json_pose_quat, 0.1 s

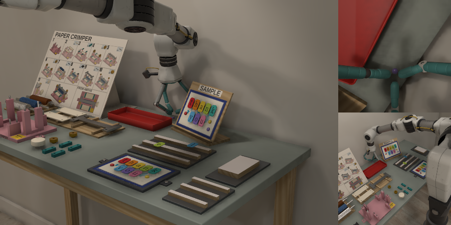R 738 -223 -1, 13 -1 -99, 98 -12 13, 16, tips 0 -14 168, 12 7 168, -13 8 168. Base. Camera -604 -1069 510, 80 52 -29, 54 -84 0
{"arm": {"position": [0.738, -0.223, -0.001], "rotation": [0.050, 0.745, 0.663, 0.045], "gripper": 0.016, "thumb": [0.000, -0.014, 0.168], "index": [0.012, 0.007, 0.168], "middle": [-0.013, 0.008, 0.168]}, "base": [0.000, 0.000, 0.000]}

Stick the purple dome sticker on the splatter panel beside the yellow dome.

{"arm": {"position": [0.740, -0.223, -0.009], "rotation": [0.041, 0.746, 0.664, 0.037]}}
